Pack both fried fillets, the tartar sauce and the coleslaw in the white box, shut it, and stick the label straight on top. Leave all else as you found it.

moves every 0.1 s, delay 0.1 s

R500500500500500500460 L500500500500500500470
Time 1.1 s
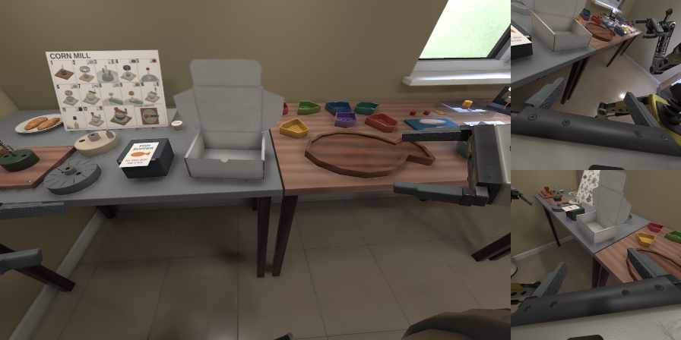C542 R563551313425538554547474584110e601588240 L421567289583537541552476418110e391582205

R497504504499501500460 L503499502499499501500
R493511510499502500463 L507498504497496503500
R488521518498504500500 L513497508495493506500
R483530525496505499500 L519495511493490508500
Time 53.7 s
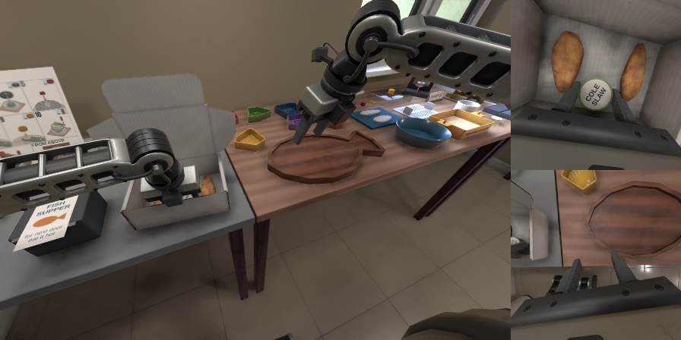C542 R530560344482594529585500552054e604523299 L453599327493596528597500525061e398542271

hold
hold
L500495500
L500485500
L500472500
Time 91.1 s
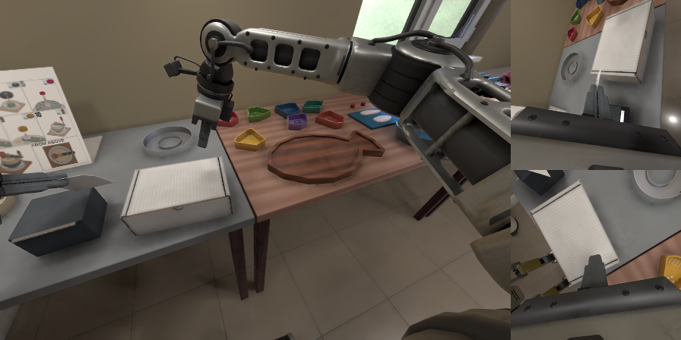C542 R468565343466594500500500600000e555521320 L419560312534558574524571434000e372532205

L545497526500504500500
L545496527500504500500
L544498526500503499500
L542497526500503500500
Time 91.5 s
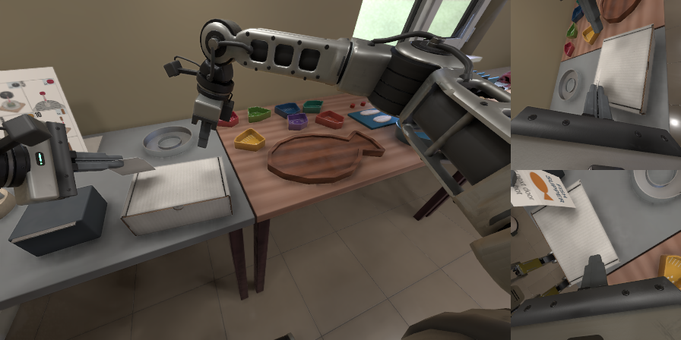C542 R468565343466594500500500600000e555521320 L438559324538558572520571432000e372530227

L538497522
L530497518500502500500
L520498512e507497521
L510499506e504497511
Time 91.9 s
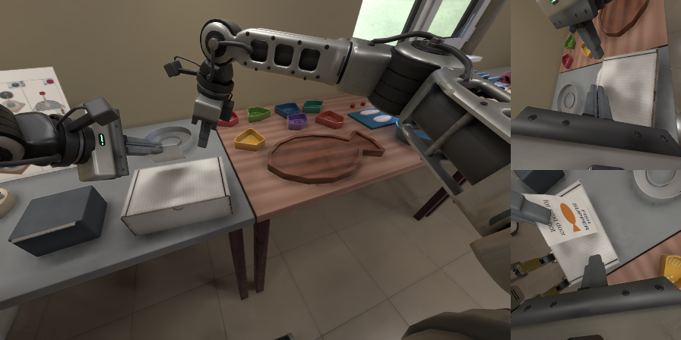C542 R468565343466594500500500600000e555521320 L451558332540558571518570431000e377530243

L504500503e502499505
L502500501e501499502
hold
hold
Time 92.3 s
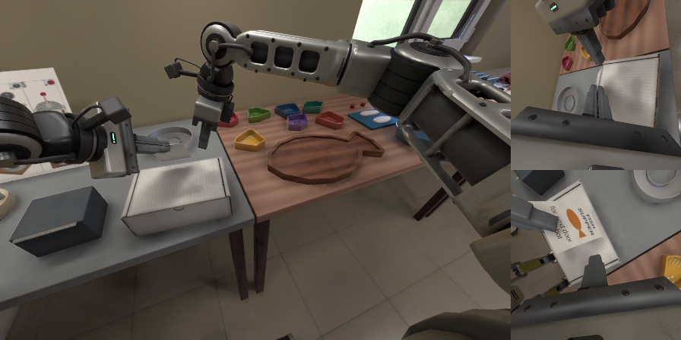C542 R468565343466594500500500600000e555521320 L452557332540558571518570431000e378529244

hold
hold
hold
R496504500 L500508500
R491508500 L500516499
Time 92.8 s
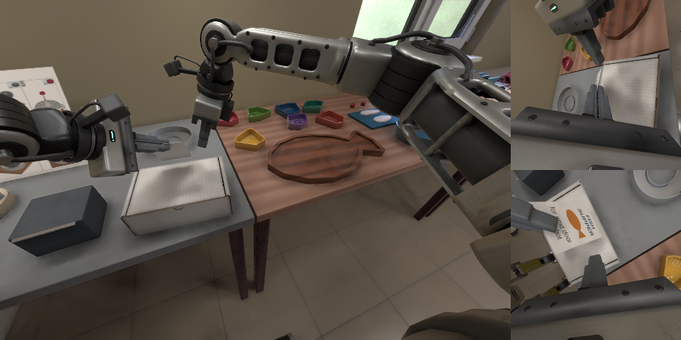C542 R467565343466594500500500600000e554521320 L452558332540558571518571432000e377530244

R489510500 L501520495
R489509500 L502519491
R489509499 L504519487
R489509499 L504519486
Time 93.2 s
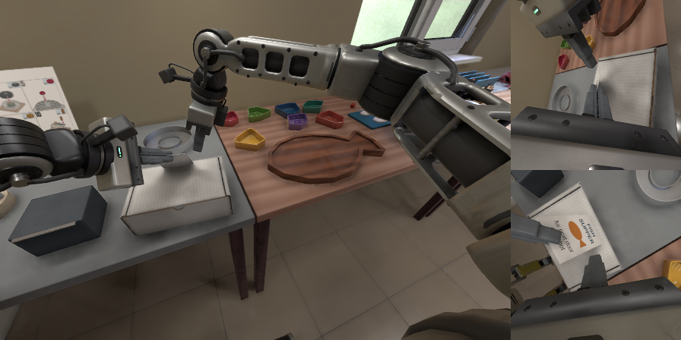C542 R463568343466594500500500600000e550523320 L453566330540558571518571432000e377534243

R489509500 L503518487
R490508500 L503518489
R492506500 L502518492
R494504500 L501516494
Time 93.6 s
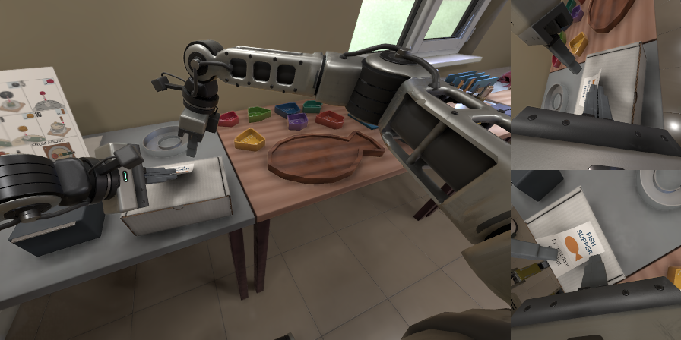C542 R459572343466594500500500600000e546525320 L455574324540558571518571432000e376538240

R497503500 L501511496
L501507498
hold
hold
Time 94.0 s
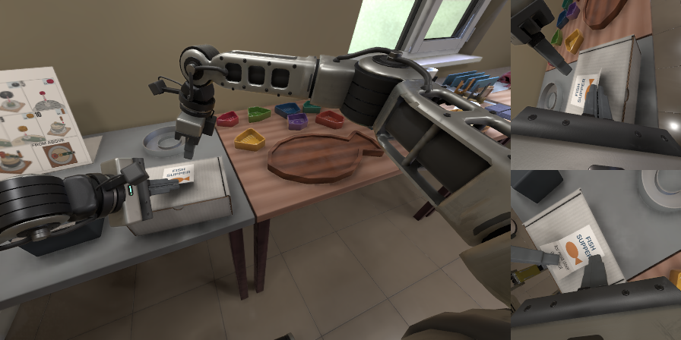C542 R458573343466594500500500600000e545525320 L455578323540558571518571432000e376540240

hold
R500502500 L500500500500501500512
R499505501
R496508500
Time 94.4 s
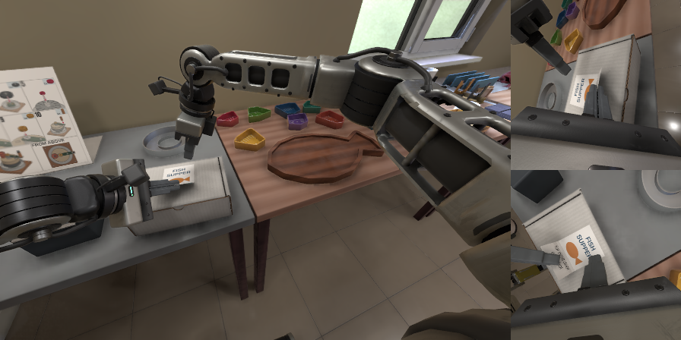C542 R458574343466594500500500600000e545526320 L455578323541558571518571432012e376540240

R492509499 L499499499
R485511496 L497495494
R480511494 L493491490
R481511494 L486489488
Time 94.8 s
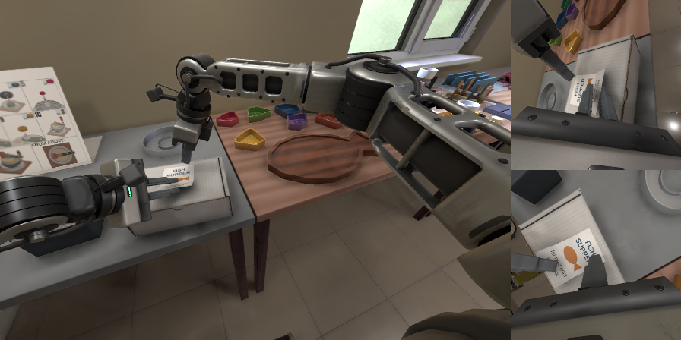C542 R453578342466594500500500600000e539528320 L454577321541558571518571431012e375539237

R486510495 L479488488
R493510497 L468489492e492485467
R498509499 L459491497
R500506500 L456491499
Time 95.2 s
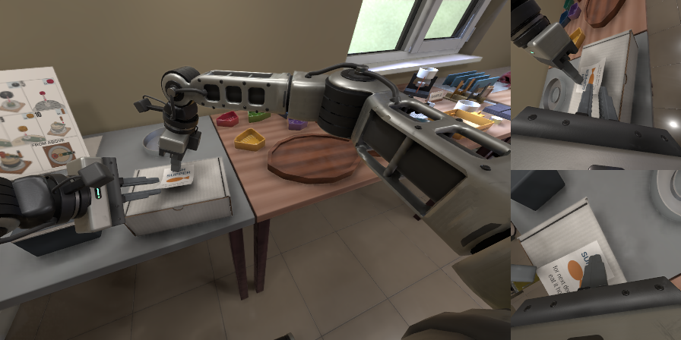C542 R448582340466594500500500600000e536530319 L443572317540558571518571432012e372534224

L458492500
R500499500 L466494500500500500500
R501493497 L475496500
R504489486 L485497500
